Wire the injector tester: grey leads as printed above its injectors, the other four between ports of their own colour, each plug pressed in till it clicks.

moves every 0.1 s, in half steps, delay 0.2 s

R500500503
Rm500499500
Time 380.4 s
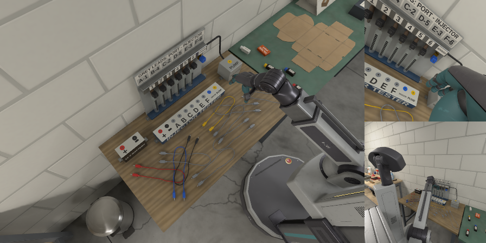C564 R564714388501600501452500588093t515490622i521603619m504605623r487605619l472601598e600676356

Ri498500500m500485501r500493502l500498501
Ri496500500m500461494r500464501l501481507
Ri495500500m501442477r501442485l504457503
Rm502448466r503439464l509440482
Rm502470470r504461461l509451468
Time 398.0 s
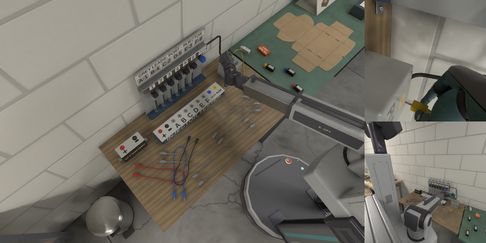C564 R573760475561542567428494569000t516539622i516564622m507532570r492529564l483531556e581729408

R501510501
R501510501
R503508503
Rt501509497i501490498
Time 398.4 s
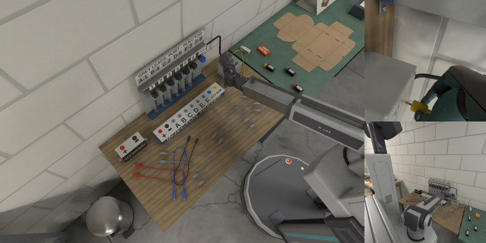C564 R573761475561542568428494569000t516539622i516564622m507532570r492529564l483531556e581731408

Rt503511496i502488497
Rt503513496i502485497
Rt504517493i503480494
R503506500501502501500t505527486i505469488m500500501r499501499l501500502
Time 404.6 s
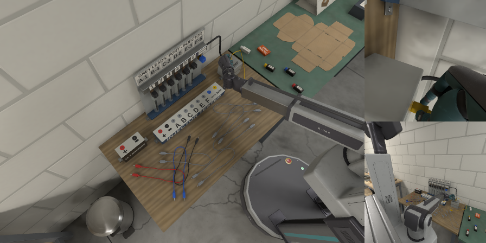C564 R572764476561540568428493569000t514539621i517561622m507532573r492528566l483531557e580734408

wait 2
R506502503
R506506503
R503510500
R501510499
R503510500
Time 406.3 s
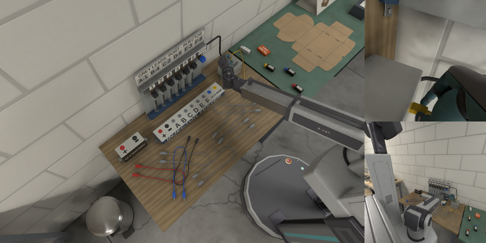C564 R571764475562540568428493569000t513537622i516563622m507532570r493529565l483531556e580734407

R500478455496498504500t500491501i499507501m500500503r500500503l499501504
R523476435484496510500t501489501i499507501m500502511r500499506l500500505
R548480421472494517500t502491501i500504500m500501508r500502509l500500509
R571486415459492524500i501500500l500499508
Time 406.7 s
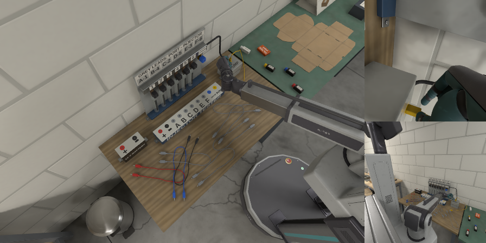C564 R569761468560541568428492569000t513535621i515567623m507532570r492529566l483531557e578731401

R582490415452490528500t501498500i500498500m499501506r500501504l500501507
R585498424446488531500r499501503l500502505
R582504438445488533500r499501503l500502504
R575508453446488534500m500501503
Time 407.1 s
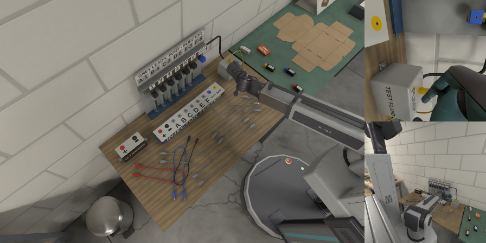C564 R581759451549566557425499566010t515527622i516570623m507533579r492530575l482530567e598717390

R566512467446488534500m500501502
R558516482445488533500m500501502
R549518496445488533500m500502502
R538520510445488535500
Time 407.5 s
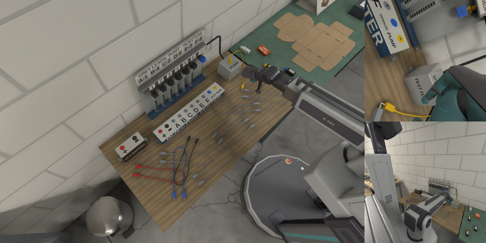C564 R595761439529590534420504559010t515527622i515569623m506534585r491531578l482532570e623707391

R528524523445488535500
R517530540446488534500
R508534551446488534500
R497540562449488531500
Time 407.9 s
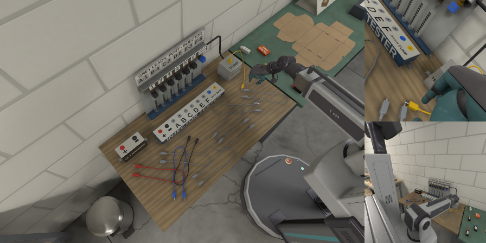C564 R604766437502600492413505549011t515527622i515569623m506536587r491531578l482532570e639710409

R489544565453488527500
R483546562465492521500
R482544552476496516500
R486536534487498507500
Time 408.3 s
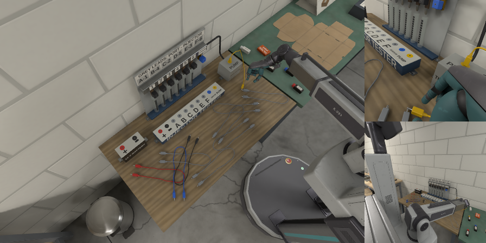C564 R603773446485591460409502541011t515526622i515569623m506537587r491531578l482532570e645724438

R492530517
R496516507
hold
hold
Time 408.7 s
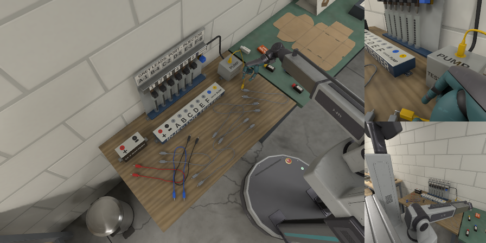C564 R599782454479581446407500537011t515527622i515569623m506537587r491531578l482532570e644734451

hold
R496506487t500501500i500499500
R490514476503498500500
R486522472503496500500
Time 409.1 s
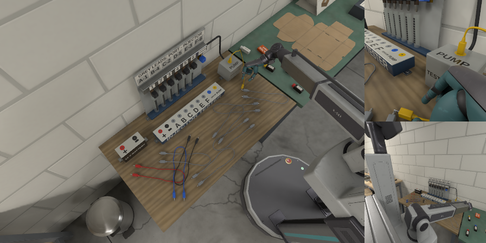C564 R599782455479582446407500538011t515526622i515569623m506537587r491531578l482532570e644735451

R489528475
R493530482500498500500
R497528492
R499522499
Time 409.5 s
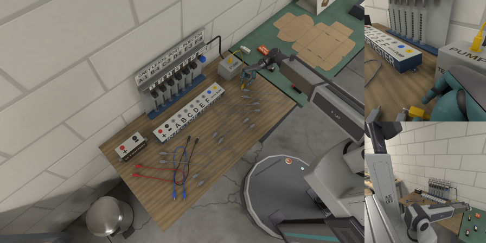C564 R597787448480582447407500536010t515527622i515568623m506537587r491531578l482532570e642738447

R500516500
R500508500
hold
hold
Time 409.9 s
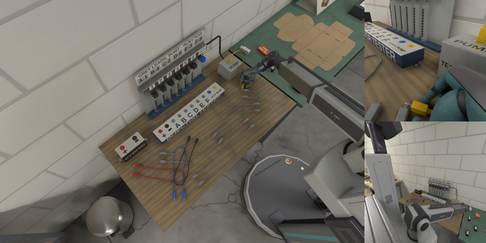C564 R596791448480582447406500535009t516528621i515568623m506537587r491531578l482532570e641742446

Rt499502501i501495500
Rt499503500i501494499
hold
Rt499504500
Ri500501500
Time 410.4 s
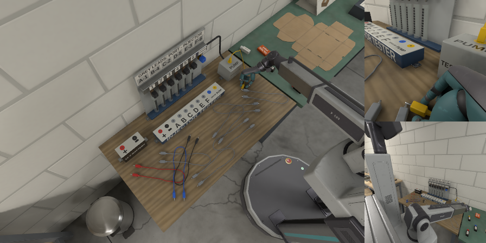C564 R596791448480582447406500535006t516529622i516563622m506537587r491531578l482532570e641742446

Rt498504500i499503500
Rt498505500i499503501
Rt498505500
Rt498505500
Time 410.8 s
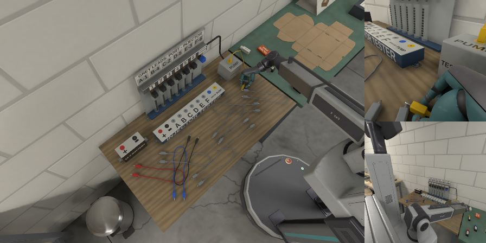C564 R596791448480582447406500535003t517532622i516564622m506537587r491531578l482532570e641742446

Rt498505500i500497500
Rt498505499i501496499
Rt498505499i501495499
Rt498501499i500501500
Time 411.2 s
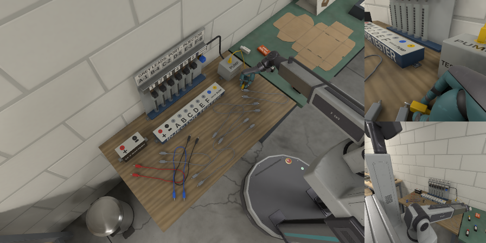C564 R596791448480582447406500535000t517536623i515564622m506537587r491531578l482532570e641742446

Rt499508497i501494499m500499498r500500498l501500499
Rt499516493i502485496m500498496r500499496l501499496
Rt500520491i503479494m500498496l502499496
R499500501m500498496r500499496l502499496
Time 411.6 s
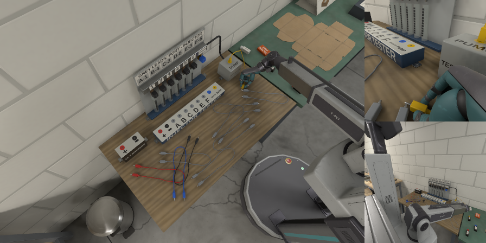C564 R596791448480582447406500535000t518538622i516563622m506536586r491531578l482532569e641742446

R499496501m500498496r500499496l502500496
R500488503t500515493i503484495m500498496r500499496l501499496
R501478501t500509497i501490498m500499496r500499496l501499496
R503466497t500507497i501493498m501499496r500499496l500499496
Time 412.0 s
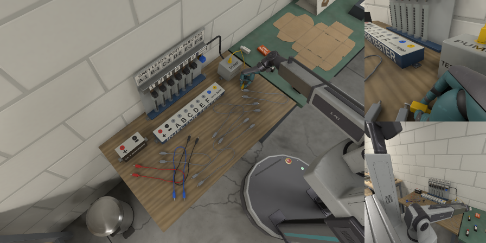C564 R596791448480582447406500535000t517538621i516562622m506534581r491530573l484531564e641742446

R504454490m501499496r500499496
R503440480508502494500m500499496r500499496
R497426466521504487500m500499496r500500496l500501498
R487422456533508479500t501509497i502490498m500500496r500500496
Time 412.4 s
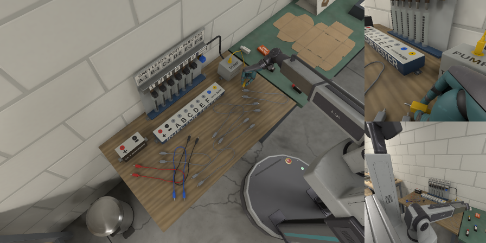C564 R597783447480583448407500536000t516538621i516563622m507532576r492529569l483530559e642736444

R479428450542510472500t502511496i502488497m500500497r500500496
R469442452548510469500t502513495i502485497m500500497
R463456458548510469500t502515494i502483496r500500497
R458468463548510469500t502517493i503482495m500501498
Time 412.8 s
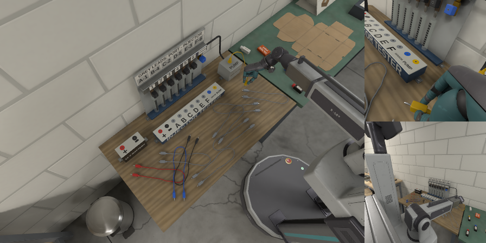C564 R594768438493596472409506542000t517538621i516562622m507532572r492528566l483531557e636716425

R452474469548512469500t502519491i503482494
R446482475548512469500t502520491
R443488480550510467500
R439496484550510467500
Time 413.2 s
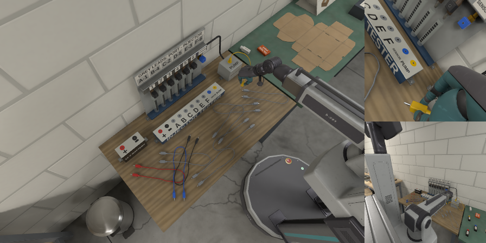C564 R585761432515599507415509552000t517538621i516561622m507533570r492528565l483531556e621705401

R434502490550510467500
R429510497550510467500
R425518504550512467500
R422524513550512470500t502518492
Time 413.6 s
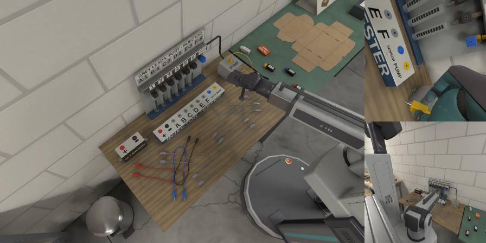C564 R573759430538584539421508560000t517538621i516561622m507533570r492528565l483531556e600707383

R422532521547510470500
R429536525538508476500
R441538525524504484500t502515494i502485496
R460534523511502492500t502513495i502487497
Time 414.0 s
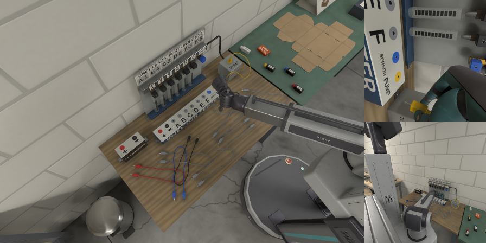C564 R557764433557557559427502568000t517538621i516561622m507533570r492528565l483531556e574722375

R477528520t501507498i501493499l501500500
R489518514
hold
hold
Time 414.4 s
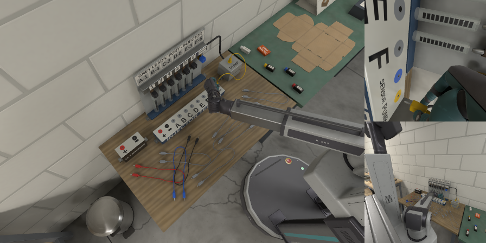C564 R549770437561548563428500570000t518537622i516561622m507533570r492528564l483531556e561733377

R501500501
hold
hold
hold
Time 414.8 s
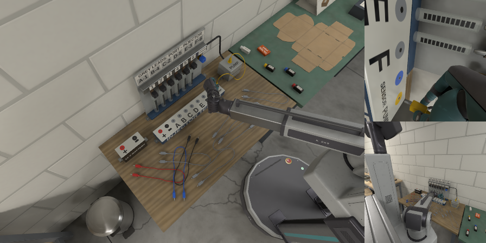C564 R549771437561549563428500569000t517537622i516561622m507533570r492528564l483531556e561734377

R499506504504500496500
R496514504507500490500
R497514503
R500510503
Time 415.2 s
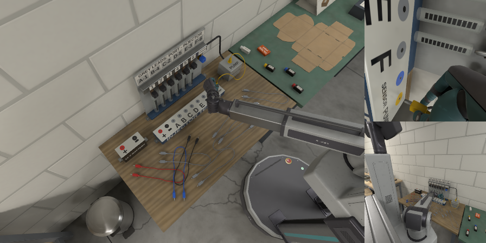C564 R548771438562546564428501569000t517537622i516561622m507533570r492528564l483531556e560735377

R503506503
R501508501
R501510501
R501510501
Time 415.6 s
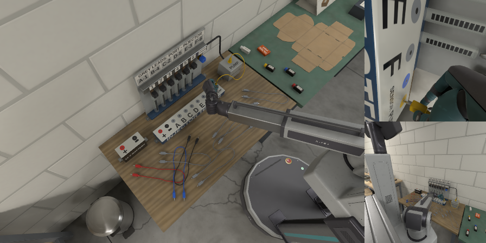C564 R548773438563544564428501569000t517537622i516561622m507533570r492528564l483531556e559738377

R503506503
Rt502509496i501492498l500500501
Rt502512496i501490498
Rt503513495i502488497
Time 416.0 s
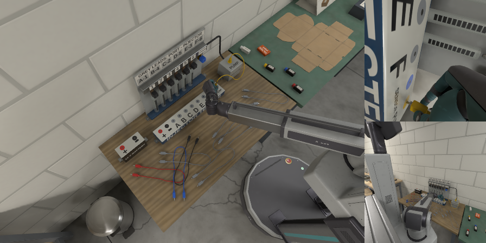C564 R548775438563544564428501569000t517537622i516561622m507533570r492528564l483531556e559740377

Rt502514494i502485496
R501506501t504523488i505475491m500500501r500501499l501500502
R501510501500500497500t505531482i507466485
R503512500501500496500t505531482l501500501
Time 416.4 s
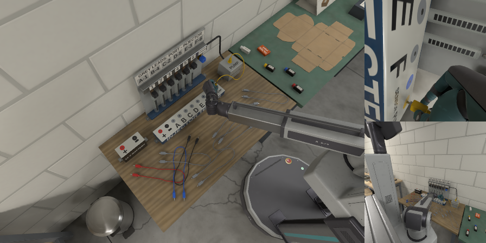C564 R548775438563544564428501569000t517538621i516562622m507533570r492528564l483531556e559740377

R504516501t505533482i507465484m500500499
R504518501501500499500
R504520501t505532482
R504522501
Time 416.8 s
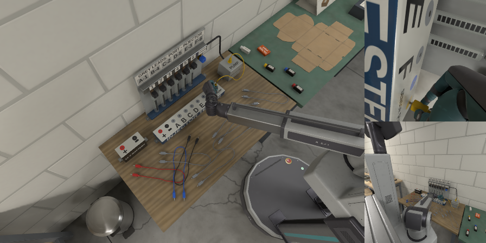C564 R548776438563542565428502569000t517539621i516562622m507533570r492529565l483531557e559742377

R506522503t504532481
R506520503
hold
hold
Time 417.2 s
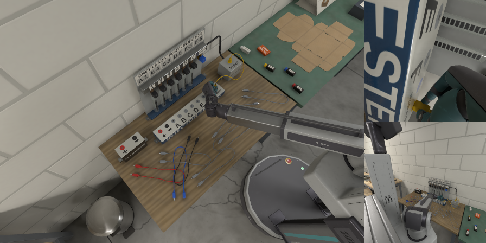C564 R548779437563541566428501569000t513541621i516563622m507533570r492529565l483531557e559744377

hold
Rt508531481r500500498
hold
hold
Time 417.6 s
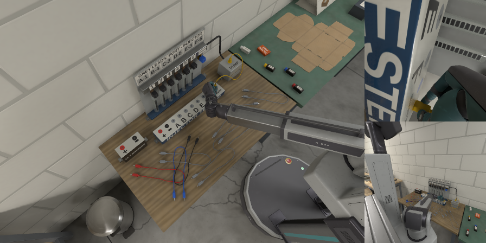C564 R548779437563541566428501569000t513541620i516564622m507533570r492529565l483531557e559744377

R506510503
R506506503t505518491i504478493r500500499
R501500504t500502500i500498500r499500500
R497496503t500499500i500501500r499500500
R493496501r500500499
R489494497t500500499r500500499
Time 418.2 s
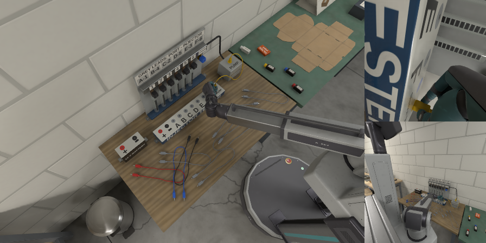C564 R548779437563541566428501569000t513541620i516564623m507533570r492529564l483531556e559744377

R484494490i500501500
R479490479t500499499i500504501
R473484467t501489499i500507500m500500506r500501506l500500506
R467476450493500501500t501489501m500501505r499501507l500500505
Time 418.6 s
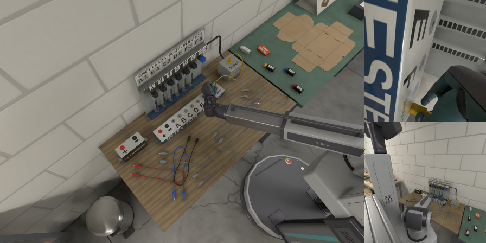C564 R546777436564542565428502569000t513537621i516565623m507533570r492529565l483531557e556743376

R462474431480498503500t501491501i499502500m500502508r499501504l499501509
R455474412467494504500t501496501m500501505r499501503l500500505
R453478400458492506500i500498500m499500508r500501503l500500503
R453480394455492508500m499501507r500501503l500501502
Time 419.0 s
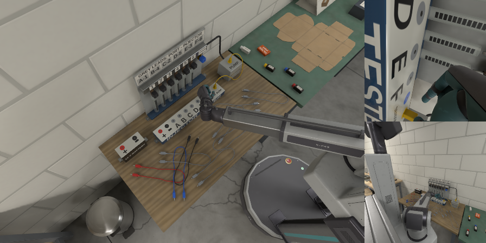C564 R539773426563546563427505569009t514528621i515571623m507534576r492530571l483531562e551736368

R452484390453490510500r500501503l500501503
R455488390452490511500m500501503r500501503
R455492390452488511500m500501502l500501502
R456492388452486511500m500501502r500500502l500501502
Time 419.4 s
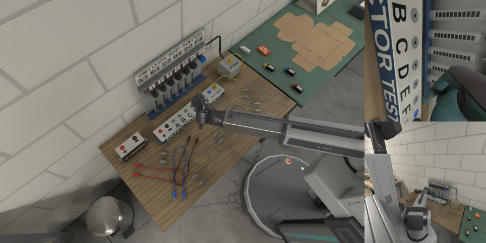C564 R529770403556566549423521560011t515526622i515569623m506535584r491531575l482531566e547721357

R458494390452486514500l500501503
R459496391453486516500m500501501
R458498390455486517500
R458500393453488518500
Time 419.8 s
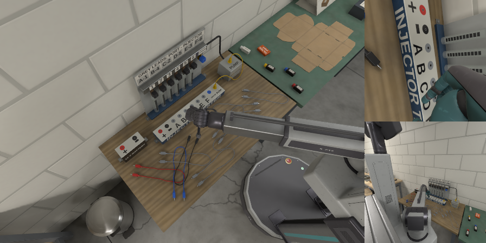C564 R519769378547583529416532543011t515526622i515569623m506536586r492531578l482532569e544711349

R459502391453488518500
R459504391455488520500
R459504391456488521500
R459506391456488524500
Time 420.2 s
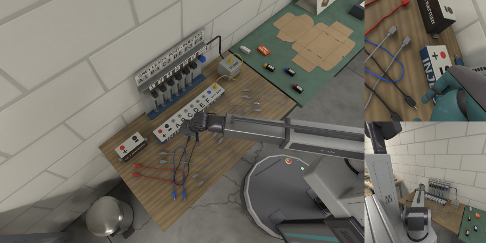C564 R510770354535594505409533524012t515526622i515569623m506536587r492531578l482532570e543708344

R462510391456490524500
R460512393456492524500
R460516393456492524500
R462518397459494524500
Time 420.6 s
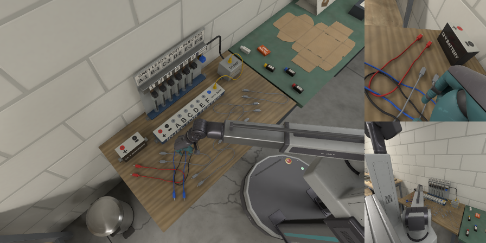C564 R502771332522596482403524509012t515526622i515569623m506536587r492531578l482532570e543712338

R465524402463496523500
R469526415469498520500
R475530432476500516500
R482530450484500510500
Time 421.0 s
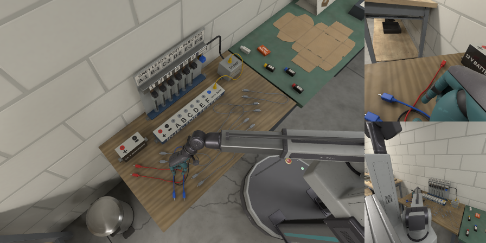C564 R492775306508588453400508498012t515526622i515569623m506536587r492531578l482532570e541723331

R489530472
R494522489
R500512497
hold
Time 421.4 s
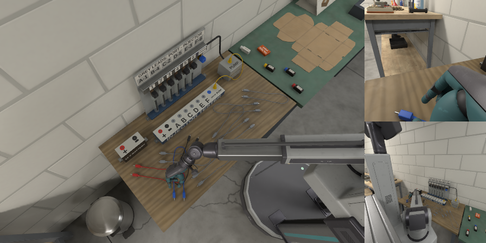C564 R488781294502582443400500496012t515526622i515569623m506536587r492531578l482532570e539733325

hold
R500498503
hold
hold
R499498504
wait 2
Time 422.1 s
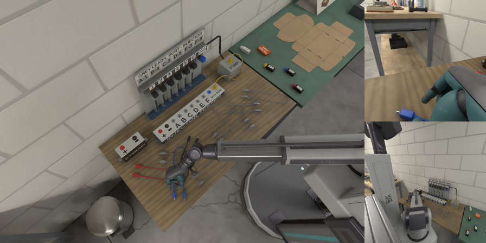C564 R488782293502582443400500497012t515526622i515569623m506536587r492531578l482532570e539734324

hold
R501504487503500500500i500497500
R503512475508500500500t500501500i499498500
R504520470511500500500
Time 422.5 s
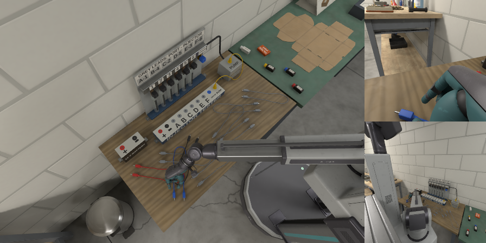C564 R488782293502582443400500497012t515526622i515569623m506536587r492531578l482532570e538734324

R503526475514500500500
R503528483t500501500
R501526493
R501520499
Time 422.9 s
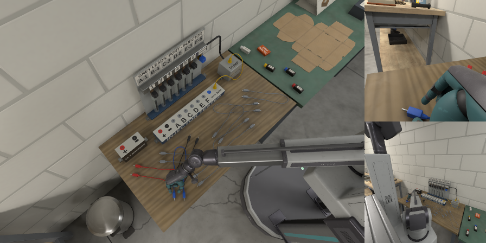C564 R488786288502586450400500497010t515527622i515567623m506536587r492531578l482532570e539736317

R500514500501500501500
hold
hold
R500500503
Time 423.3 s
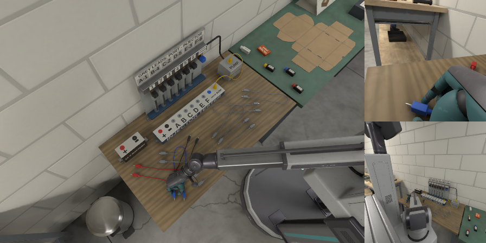C564 R488791286502587451400500496009t515527622i515567623m506536587r492531578l482532570e539740315

hold
Ri501497500
Rt500504500i501494499
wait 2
Rt499504500i499501500
Ri499503500
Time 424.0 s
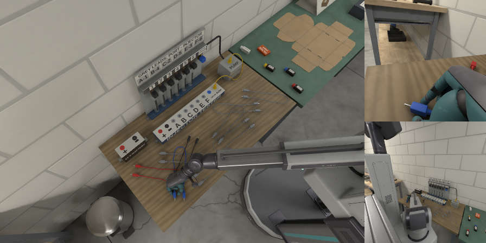C564 R488791286502587452400500497006t516529622i516563622m506536587r492531578l482532570e539740315

Rt499504500
Rt499504500
Rt499504500i500502501
Rt499504500i499507501
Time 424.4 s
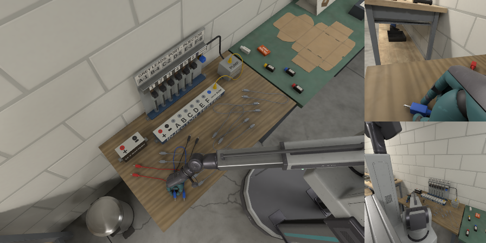C564 R488791286502587452400500497002t516532622i516564622m506536587r492531578l482532570e539740315

Rt499504500
Rt499504500i500505500
Rt499504500
Rt499504500
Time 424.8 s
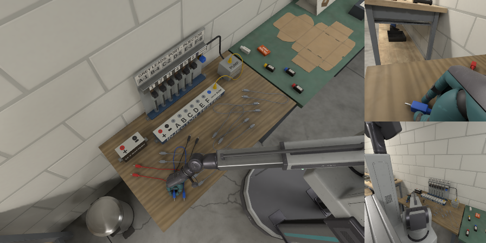C564 R488791286502587452400500497001t516537622i515570623m506536587r492531578l482532570e539740315

Rt499504500
Rt499505500
Rt499503498i500492499r500500499
Rt499505497i501490499m500498496r500499496l501499498
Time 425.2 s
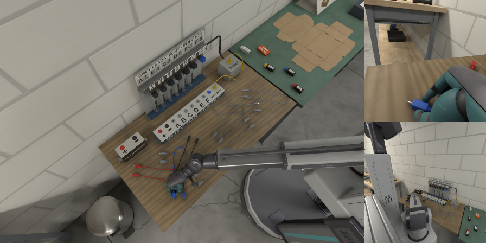C564 R488791287502587452400500497000t516540623i515572623m506537587r492531578l482532570e539740315

Rl501499496
Rt500510496i502489498m500498496r500499496
Ri501491498m500498496r500499496l501499496
R501494501m500498496r500499496l501500496
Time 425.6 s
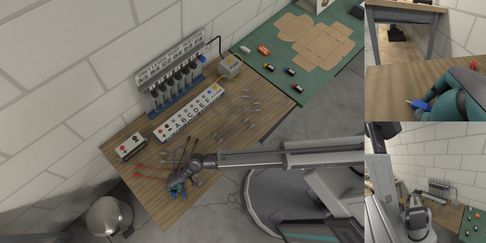C564 R488791286502587452400500497000t516540622i515566623m506536585r492531576l482532568e539740315

R501490501m500498496r500499496
R501482501m501498496r500499496l501500496
R500472503m501499496r500499496l501500496
R499456504500500503500
